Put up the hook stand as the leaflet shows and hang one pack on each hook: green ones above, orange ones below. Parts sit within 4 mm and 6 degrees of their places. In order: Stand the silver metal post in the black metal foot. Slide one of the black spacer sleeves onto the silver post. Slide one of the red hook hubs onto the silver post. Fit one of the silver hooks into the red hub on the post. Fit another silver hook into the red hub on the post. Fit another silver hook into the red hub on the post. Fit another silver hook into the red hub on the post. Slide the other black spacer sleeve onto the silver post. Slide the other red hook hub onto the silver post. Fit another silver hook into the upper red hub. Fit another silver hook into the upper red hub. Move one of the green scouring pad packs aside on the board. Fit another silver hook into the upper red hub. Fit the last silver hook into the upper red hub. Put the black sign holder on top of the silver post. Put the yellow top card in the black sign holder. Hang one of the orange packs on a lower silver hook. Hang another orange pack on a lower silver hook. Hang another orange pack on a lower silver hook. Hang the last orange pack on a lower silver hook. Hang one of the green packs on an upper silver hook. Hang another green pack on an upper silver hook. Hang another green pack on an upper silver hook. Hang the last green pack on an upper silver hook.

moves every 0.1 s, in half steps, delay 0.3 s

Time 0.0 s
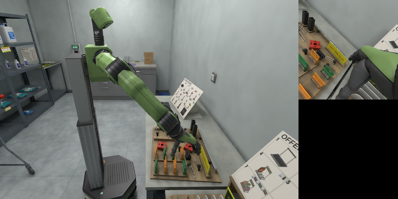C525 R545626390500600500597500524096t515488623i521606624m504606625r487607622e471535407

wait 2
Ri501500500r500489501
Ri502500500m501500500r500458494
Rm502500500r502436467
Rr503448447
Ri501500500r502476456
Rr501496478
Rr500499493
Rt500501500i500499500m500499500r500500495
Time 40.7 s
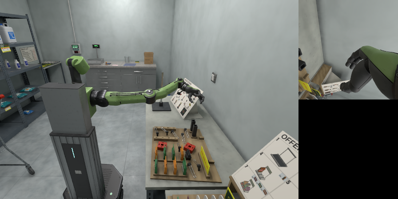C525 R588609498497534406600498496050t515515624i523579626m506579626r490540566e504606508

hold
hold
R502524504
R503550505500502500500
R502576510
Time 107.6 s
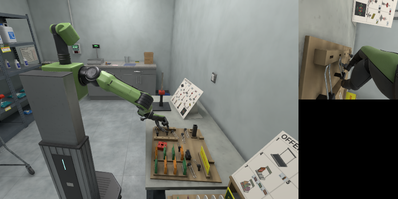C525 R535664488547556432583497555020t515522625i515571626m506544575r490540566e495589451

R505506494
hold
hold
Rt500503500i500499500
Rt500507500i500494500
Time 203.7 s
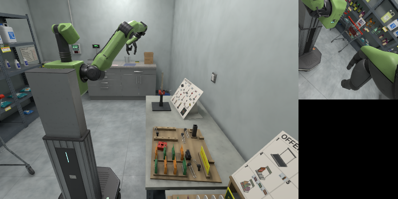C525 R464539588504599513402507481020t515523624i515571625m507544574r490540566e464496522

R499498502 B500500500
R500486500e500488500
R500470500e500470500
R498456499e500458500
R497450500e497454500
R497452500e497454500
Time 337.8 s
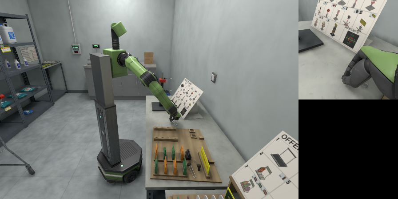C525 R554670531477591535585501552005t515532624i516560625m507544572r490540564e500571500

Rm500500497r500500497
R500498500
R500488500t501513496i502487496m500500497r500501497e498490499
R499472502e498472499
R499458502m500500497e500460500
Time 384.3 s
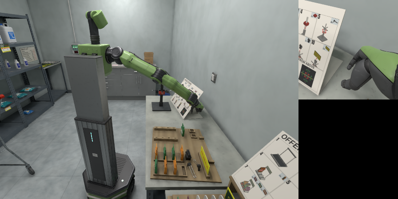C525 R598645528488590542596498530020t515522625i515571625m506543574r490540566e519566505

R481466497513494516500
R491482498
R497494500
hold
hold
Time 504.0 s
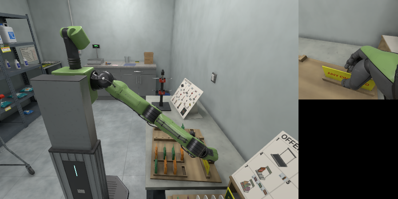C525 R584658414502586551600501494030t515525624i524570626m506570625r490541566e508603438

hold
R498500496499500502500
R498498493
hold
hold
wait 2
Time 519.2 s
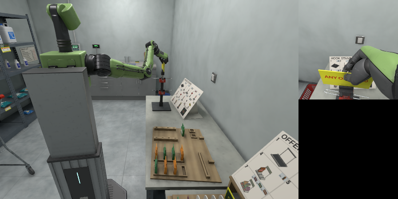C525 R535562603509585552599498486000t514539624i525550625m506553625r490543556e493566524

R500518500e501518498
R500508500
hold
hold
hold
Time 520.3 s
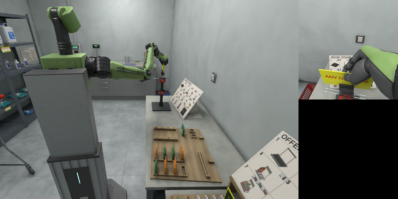C525 R535565603509585552599498486000t514538624i525551626m505553625r490543556e493569524

Rt501493500i501515499r500499505
R498500499t501496500i500512499m501505500r500499505
Rt501500500i499505500r500499505
Rr500499505
Rr500499504
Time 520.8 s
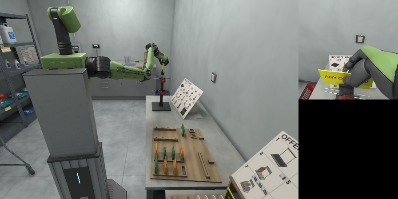C525 R535565603509585552599498486014t514531624i525558625m505561625r490543558e493570524

Rr500499503
R500494497r500499502
R499486492498500499500
R499476486
R497468482
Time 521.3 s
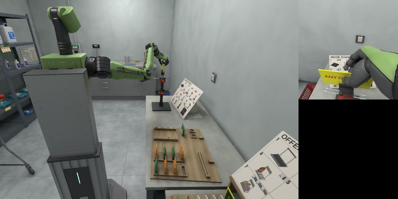C525 R535565603509585552599498486017t515530624i524563625m506562625r490541565e493570524

R495464478
R494462476500502500500
R495464478
R497472482
R499482489
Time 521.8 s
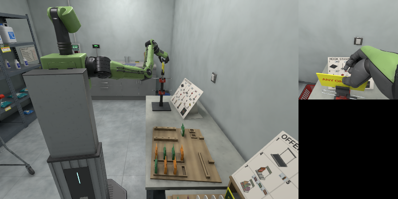C525 R535558599510585551599497486017t515530624i524563625m506562625r490540566e494567524

hold
hold
hold
hold
hold
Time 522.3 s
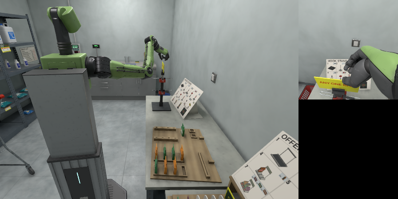C525 R534552596511585551599497485017t515530624i524563625m506562625r490540566e495565524

R498500499
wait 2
R504496508490490502500t500496500i500504500m500505500
R507494514482480506500t500494500i500506500m500507500
R504492517479474509500
R501492517482476509500
R499494510491484505500
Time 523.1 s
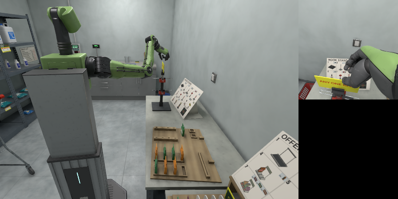C525 R534552596507588548599498490021t515529624i524565625m506565625r490540566e495564525

R499496502497494500500
hold
R501500498
R502502501
R500512506
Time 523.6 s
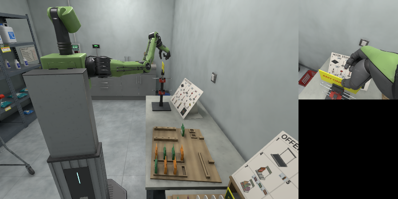C525 R534551599496592538600502504030t515525624i524569625m506569625r490540566e492557529

R499522510500502500500
R500532513498502499500
R500538516
R498536514
R498530512
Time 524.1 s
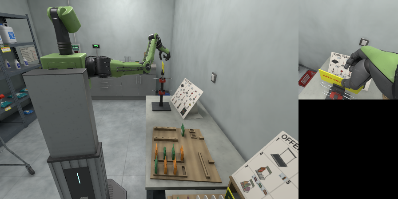C525 R535554600497592538600502503030t515525624i524569625m506569625r490540566e492558529

R498524509500500500500
R498518506500500500500
R496516505
R497514503500500500500
R499508502
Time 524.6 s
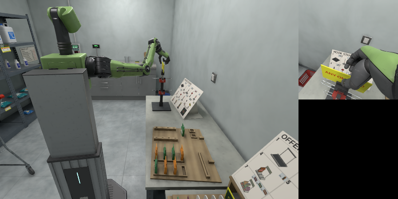C525 R535562603498593537600501503030t515525624i524569625m506569625r490540566e491562529

hold
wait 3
Rt500506500i500495500m500495500
hold
Ri500495500m500495500
Rt500504500i500495500m500495500
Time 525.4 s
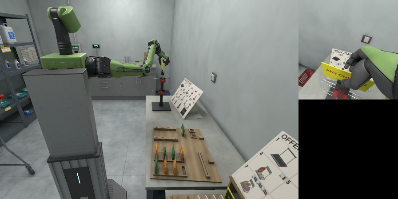C525 R534565604498593537600501502029t515525624i524569625m506569625r490540566e490563529

Rt500504500i500495500m500495500
Rt500504500i500495500m500495500
Rt500504500i499494500m500495500
Rt500504500i499495500m500495500
Rt500504500i500494500m500495500
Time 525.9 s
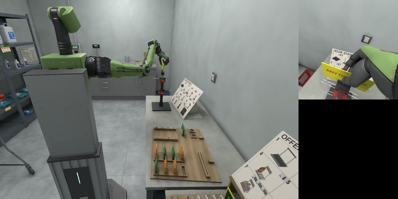C525 R534565604498593537600501502015t515532624i524561626m506562626r490540566e490563529

Rt500504500i500494500m500494500
Rt500504500m500495500
Rt500501499i499498499m500499499
Rt501510496i499495497m500497497r500500499
Rt502519492i498492496m499493495r500500497
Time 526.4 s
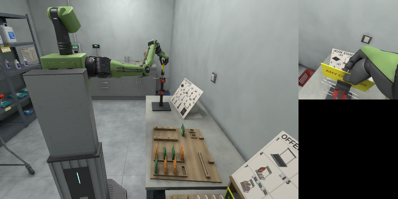C525 R534565604498593537600501502001t515537625i524553626m506554626r490540566e490563529

Rt502523490i497490495m499490494
Rt502521491m499490495r500500497
Ri497489495r500500497
hold
Rr500500497
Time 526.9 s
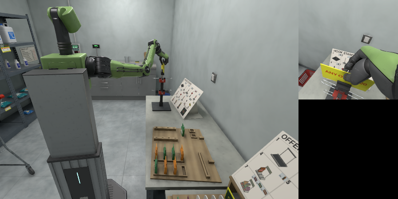C525 R535565604498593537600501502000t515539624i524552625m506553625r490540564e490563529

hold
Rr500501497
hold
R500498497501502498500
R500498497504504498500r500501498
R501498496505504497500
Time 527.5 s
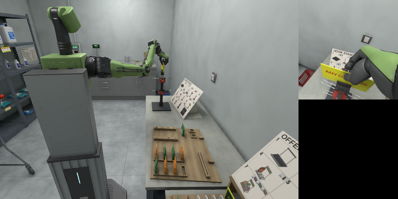C525 R534565604498593537600501502000t515540623i523552625m506553625r490541559e490563529

R500500497503502497500
R498500499498498499500r499501499
R499500502496494499500
R497498503496492499500
R499498504494490498500
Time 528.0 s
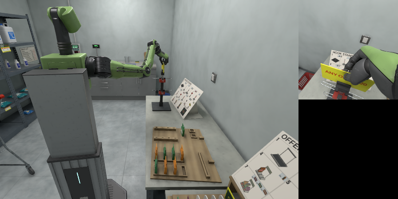C525 R535565603501592539600499500000t515540623i523552625m506553625r490542556e491565528

R499498504493490499500
hold
R499500502497496500500
R499500502
hold
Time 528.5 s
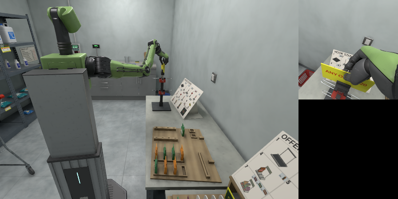C525 R535564604499594535600498508000t515540623i523552625m506552625r489543556e490563529

hold
R499498502498498499500
R499498502498494499500
R499498502
R499498502498498499500
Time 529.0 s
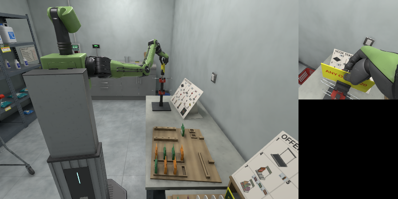C525 R535565604498594533600498510000t515540623i523552625m506552625r489543556e490563529

hold
hold
R500500497503506503500
R500500494506512502500
R499500492509514502500
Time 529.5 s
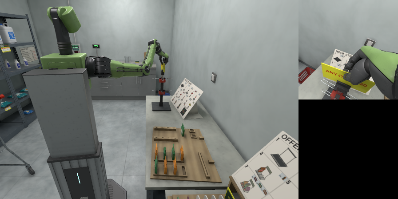C525 R535564605498595532599498512000t515539623i523552625m506552624r489543556e490563530

R501500493509512502500
R501502496504508501500
R500504497503504500500
R498502499
hold
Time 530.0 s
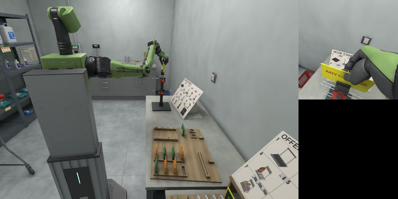C525 R535565603500593538600499502000t515540623i523552625m506552625r489543556e491564528

hold
Rt501511496i499494498m500496498
Rt501500500i500499500m500499500
Rt500498500i500501500m500501500
Rt500497500i500503500m500503500
Rt500497500i500505500m500504500
Rt500494500i500509500m500508500r500499502
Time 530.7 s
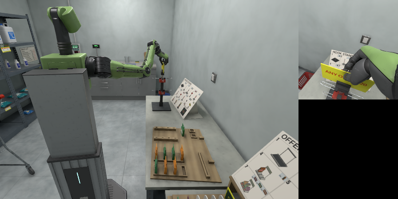C525 R535565603501592538600499501000t515539624i524553625m506553625r489543556e491565528

Rt500495500m500507500r501498506
Rr501498508
Rr501498506
Rr500499505
hold
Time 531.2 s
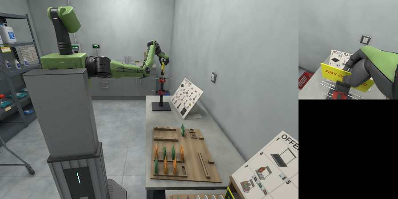C525 R535565603501592538600499501013t515532624i524561625m506560625r489542558e491565528

Rm500501500
R500496497
R500486494
R501476490
R500468487
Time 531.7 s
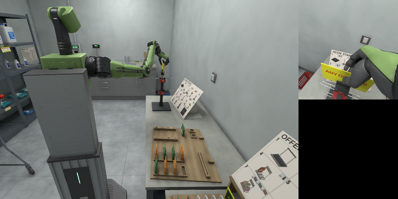C525 R535565603501592538600499501017t515531624i524562625m506563625r490540566e491565528

R500462484
R497458482502500501500
R499460483
R499468486500498500500
R499480492
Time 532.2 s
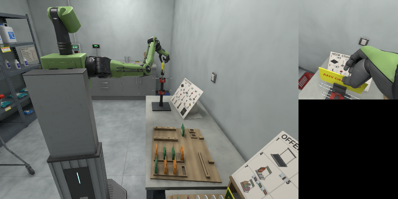C525 R535557600500592539600499501017t515531624i524562625m506563625r490540566e492562528

R500492497500500500500
R500498500
hold
hold
B502500497
B508500487
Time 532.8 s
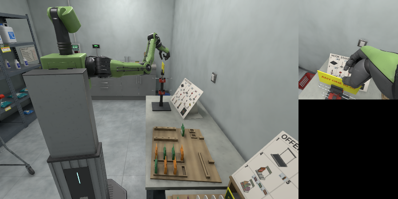C525 R535551598500592539600500502017t515531624i524562625m506563625r490540566e493559528

B517500473
R503502503 B526499458
B533498446
R503502503 B538498437
R503500500 B543497432
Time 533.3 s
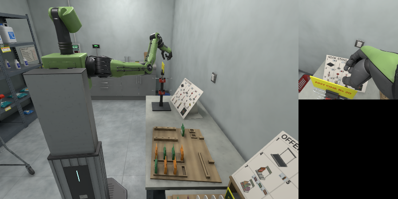C525 R542551594502592540600499497017t515531624i524562625m506563625r490540566e495559528

B546497427
B546497426
B545497429
R500500497 B542497433
B537498440
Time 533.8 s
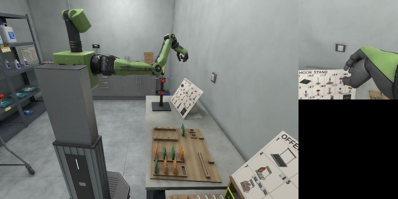C525 R575551576512592538596499472017t515531624i524562625m506563625r490540566e512559523

B531498451
R496498499 B524499463
B515499477
hold
R494498500
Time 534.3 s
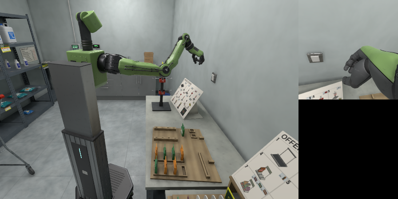C525 R599551552520592534587500451017t515531624i524562625m506563625r490540566e527559514

hold
hold
hold
hold
R498526496493500502500t500497500i500503500m500502500
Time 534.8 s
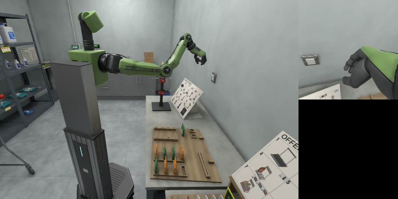C525 R601551550521592534586500449017t515531624i524562625m506563625r490540566e529559513

R495552488485500503500
R493576481476500504500
R491592477472500505500
R490598471469498506500
R487596466469498506500t500500501
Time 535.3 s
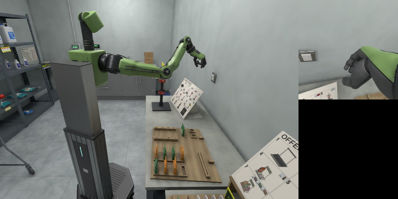C525 R600559548519594526586497449021t515529624i524565625m506565625r490540566e529562512

R482592459468498507500
R482588453468498507500
R481586451468498507500
R478584448468498507500
R477582444468498507500
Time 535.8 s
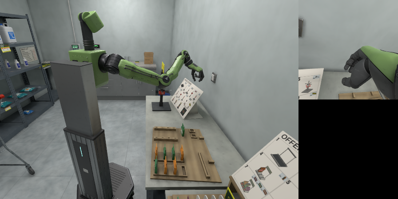C525 R597585538514599498587487453022t515528625i524565625m506565625r490540566e527575502

R474578441468496507500
R470576436467496509500
R466574432467496509500
R465568429467496509500
R465562426467494509500
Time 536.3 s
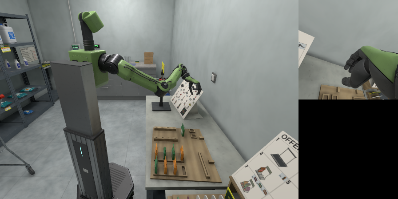C525 R590607522508595469589479460022t515528625i524565625m506565625r490540566e523583489

R462558424465494510500
R460556420465494510500
R462552418465494510500
R462546418467494511500
R459540418467494511500
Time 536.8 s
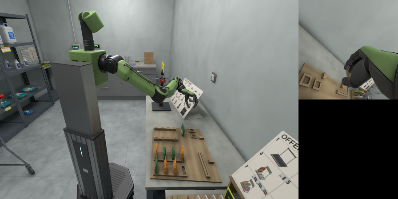C525 R580624500503580441593476472022t515528625i524565625m506565625r490540566e519587474

R457532417467494511500
R456528416466494513500
R456524416467494514500
R459518416467492514500
R459512416467492514500
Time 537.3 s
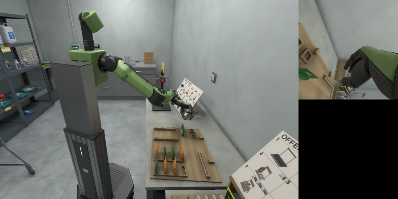C525 R569634477501558419597479486022t515528625i524565625m506565625r490540566e515586459

R457506417467494514500
R459508421472496515500
R471536444490500515500
R485566472508508515500
R494568492514510512500
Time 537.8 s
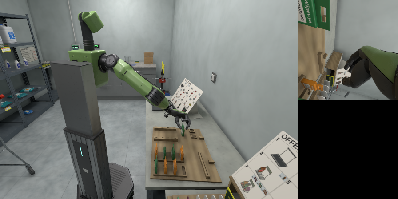C525 R558636454501531405599489498022t515528625i524565625m506565625r490540566e511580447

R497552503514506509500
R499530504
hold
R500500500500500500500
hold
